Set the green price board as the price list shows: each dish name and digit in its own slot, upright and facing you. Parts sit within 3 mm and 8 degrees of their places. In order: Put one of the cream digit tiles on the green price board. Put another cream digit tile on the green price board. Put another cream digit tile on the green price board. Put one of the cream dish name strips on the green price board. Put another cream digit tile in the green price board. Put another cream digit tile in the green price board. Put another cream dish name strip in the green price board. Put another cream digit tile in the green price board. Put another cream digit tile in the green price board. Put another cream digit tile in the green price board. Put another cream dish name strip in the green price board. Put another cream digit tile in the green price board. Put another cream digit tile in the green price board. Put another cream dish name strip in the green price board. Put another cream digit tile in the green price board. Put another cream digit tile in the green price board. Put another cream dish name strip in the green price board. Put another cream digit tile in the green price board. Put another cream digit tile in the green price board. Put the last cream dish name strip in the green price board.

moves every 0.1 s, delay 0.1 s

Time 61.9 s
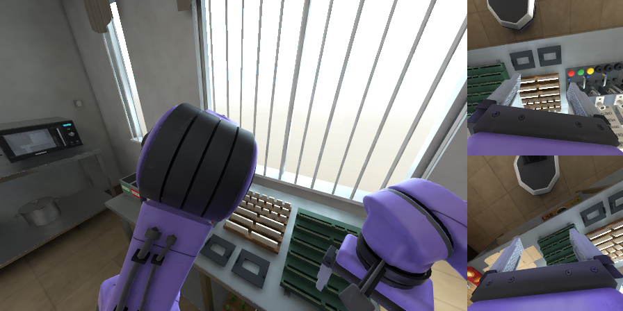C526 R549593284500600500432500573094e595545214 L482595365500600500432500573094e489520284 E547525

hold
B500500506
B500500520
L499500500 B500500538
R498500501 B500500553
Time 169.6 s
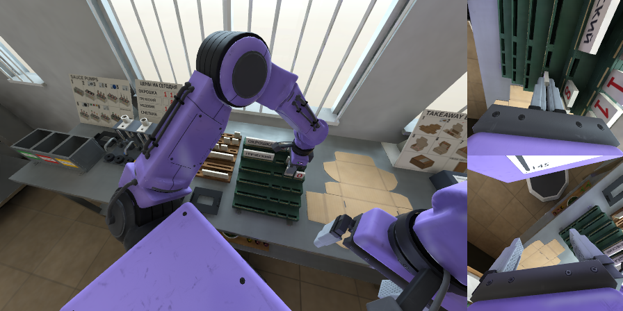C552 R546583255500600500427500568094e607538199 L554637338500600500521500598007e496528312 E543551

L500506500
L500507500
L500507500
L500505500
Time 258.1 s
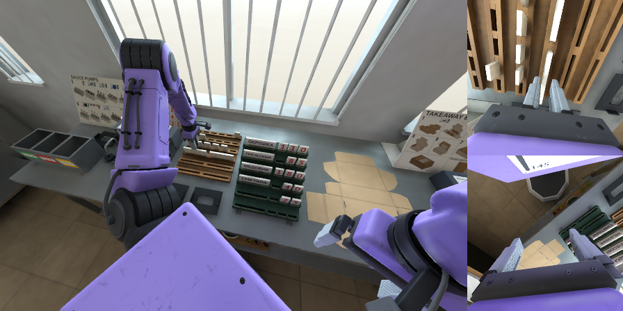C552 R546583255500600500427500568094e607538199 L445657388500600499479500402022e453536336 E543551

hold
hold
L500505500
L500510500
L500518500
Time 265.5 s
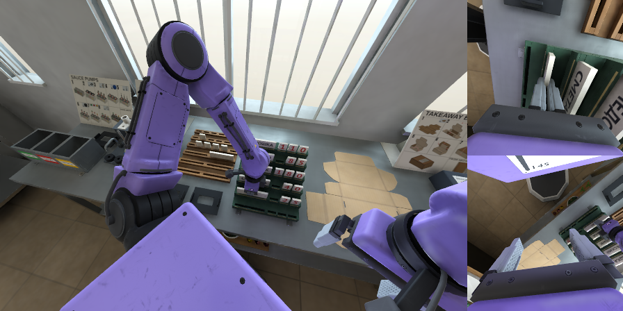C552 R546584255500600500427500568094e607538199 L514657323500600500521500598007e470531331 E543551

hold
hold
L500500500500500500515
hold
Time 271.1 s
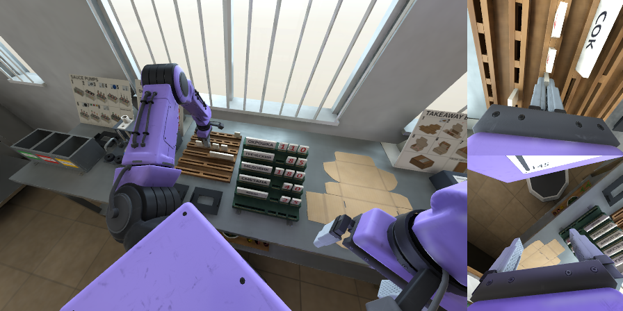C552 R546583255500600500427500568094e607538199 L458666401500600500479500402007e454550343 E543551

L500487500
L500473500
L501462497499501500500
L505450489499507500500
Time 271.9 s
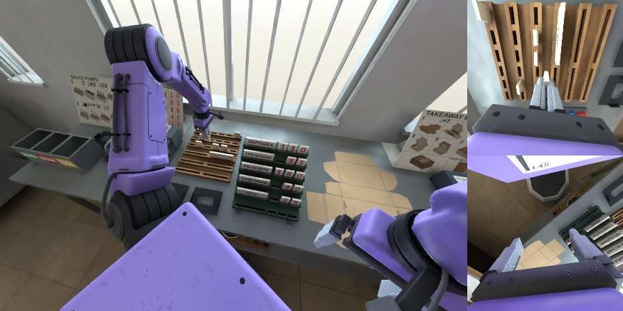C552 R546583255500600500427500568094e607538198 L461643393501600501463501407007e452530332 E543551

L526484428499544500500
L528492427498546500500
L531496427498548500500
L535497429499549500500e495484473
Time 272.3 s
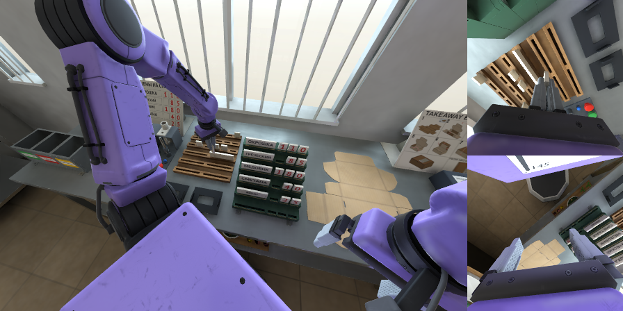C552 R546583255500600500427500568094e607538199 L471635368500600501421501439007e449517317 E543551

L539497431499549500500e497488478
L545496434499550500500e501492484
L550496438499551500500e508495492
L555497443499551500500e514499500
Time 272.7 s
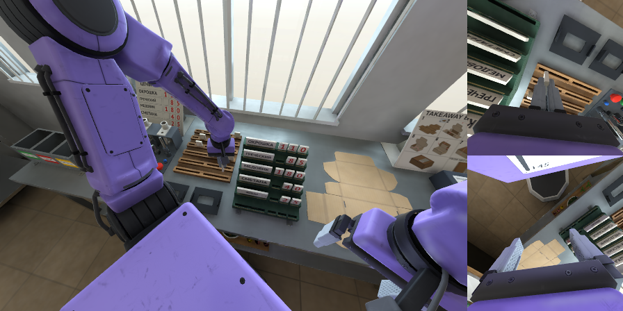C552 R546583255500600500427500568094e607538199 L487633340499600501400499506007e449511308 E543551

L559497448499551499500
L564497454498550499500
L568496459498550499500
L572497464499549499500
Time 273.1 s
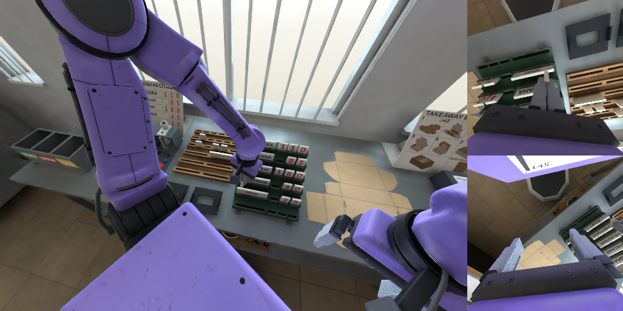C552 R546583255500600500427500568094e607538199 L509632322499600501424499565007e457511309 E543551

L574498467499548499500e544520520
L575502469499547499500
L573508472499545499500
L566520475499540498500
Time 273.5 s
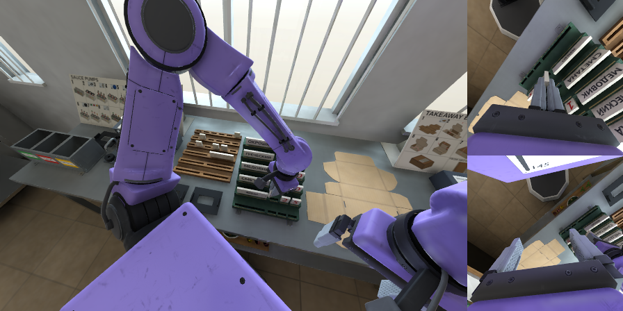C552 R546583255500600500427500568094e607538199 L533632312498600501468499595007e474518315 E543551

L556531478499534498500
L540541483499525498500
L526545489499517499500e536536504
L514542494499509499500e526530504
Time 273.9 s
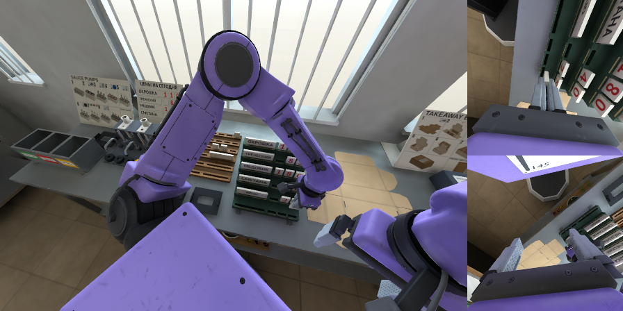C552 R546583255500600500427500568094e607538199 L555644303499600500515500599007e493531318 E543551

L506536497e519524502
L502525498e512515500
L501516499e507509499
L500508499e504504499
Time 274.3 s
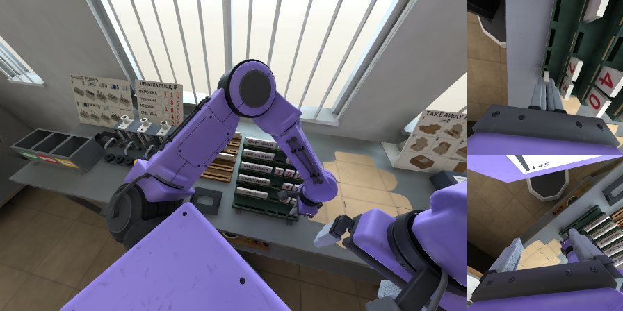C552 R546583255500600500427500568094e607538199 L557656302499600500521501598007e501540319 E543551

Le502502500
L500501500
hold
hold
L500501500
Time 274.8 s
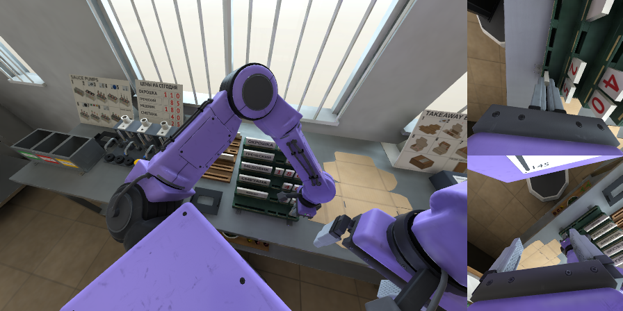C552 R546583255500600500427500568094e607538199 L557658302500600500521501598007e503542319 E543551

L500503499
L500506499501500499500
L500507499
L500507500
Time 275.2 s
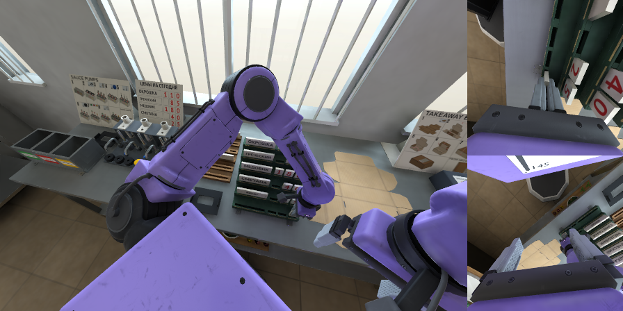C552 R546583255500600500427500568094e607538199 L557659302500600500521500598007e503542318 E543551

L500506500
L500506500
L500506500
L500506500
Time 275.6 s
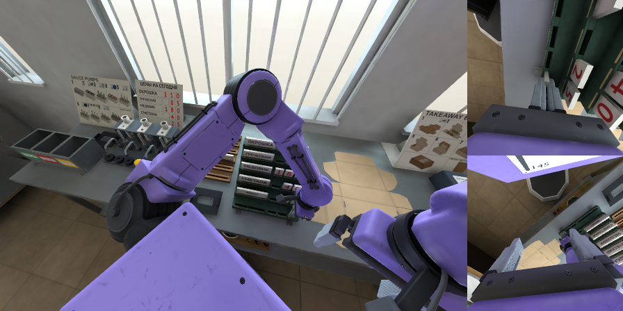C552 R546583255500600500427500568094e607538199 L557662302500600500521500598007e504543318 E543551

L500506500
L500505500
hold
L499501500
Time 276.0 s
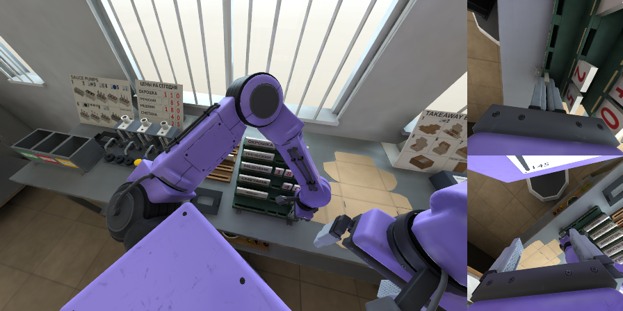C552 R546583255500600500427500568094e607538199 L558664302501600500521500598007e505545317 E543551

hold
hold
L500500500
L500500500500500501515
hold
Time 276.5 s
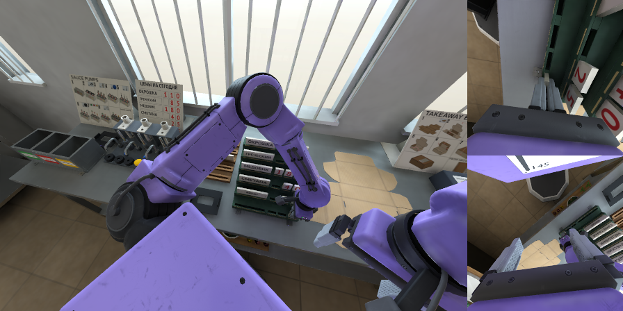C552 R546583255500600500427500568094e607538199 L557664302501600500521500598007e506545317 E543551

hold
hold
L500497500
L500491500
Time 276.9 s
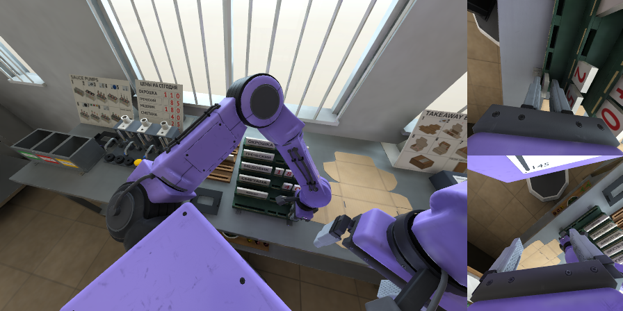C552 R546583255500600500427500568094e607538199 L557664302500600500521500598022e506545317 E543551

L499481500
L497469501500499500500e483481504
L487460504500493500500e474472505
L473458510500484500500
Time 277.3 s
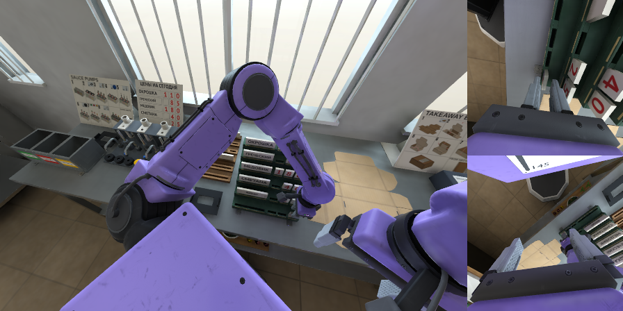C552 R546583255500600500427500568094e607538199 L557658302500600500520500598022e503541318 E543551

L456464515500474500500
L441475521499466500500
L431486524499460500500
L426495526499457501500
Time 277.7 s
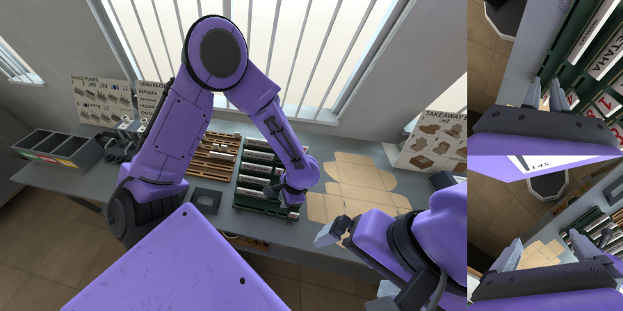C552 R546584255500600500427500568094e607538199 L540644308501600500485500599022e488527318 E543551

L425501527500456501500e459476490
L426503529500455501500
L427504532500455501500
L429503536500454501500
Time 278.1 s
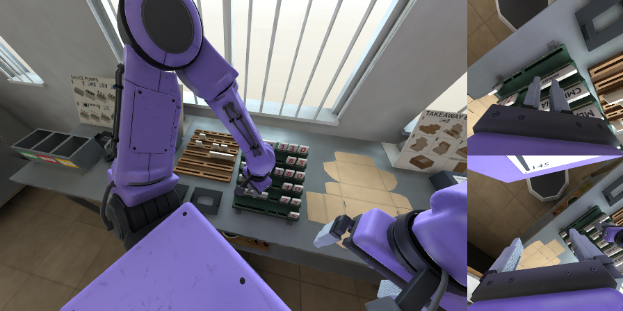C552 R546583255500600500427500568094e607538199 L512643318501600500435501576022e472516314 E543551

L432504541500453501500
L436504546500452501500
L440504552500452501500e469504509
L443503557500453502500e470508512
